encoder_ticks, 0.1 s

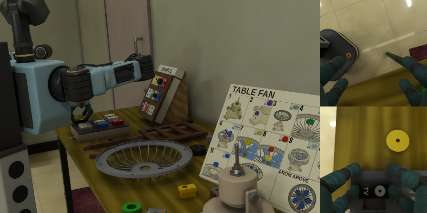R joints 94 14 -97 117 70 -64 139, 357 114 71, 23 40 -89, 86 -50 0, 36, tips 19 -26 131, 19 26 131, -19 28 131, -19 -27 131. L joints 124 80 -108 136 107 -112 -84, 292 313 149, -17 20 -97, 77 64 0, 77, tips 19 47 131, 19 -46 131, -19 -47 131, -19 47 131. Torso joints 597. Base. Camera -727 -1148 481, 78 58 -23, 59 -81 -6
3121,2210,949,3382,2849,1321,3628,36,19,-26,131,19,26,131,-19,28,131,-19,-27,131,3457,2960,823,3596,3263,775,1093,77,19,47,131,19,-46,131,-19,-47,131,-19,47,131,597,0,0,2048

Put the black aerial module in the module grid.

3119,2210,947,3382,2847,1323,3628,52,19,-39,131,19,39,131,-19,17,127,-19,-16,127,3457,2960,824,3596,3263,775,1093,77,19,47,131,19,-47,131,-19,-47,131,-19,46,131,597,0,0,2048
